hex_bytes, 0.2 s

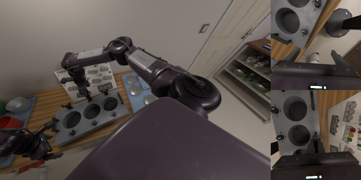R -376 573 367, -19 98 -9, -44 0 90, 11. L -412 546 27, 1 100 1, 76 0 -64, 110. Base. Head -49 55. Camera 760, 0 82 57, 100 0 0

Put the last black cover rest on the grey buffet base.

8697F8872800800800FFC800800800800800800000800800800800800
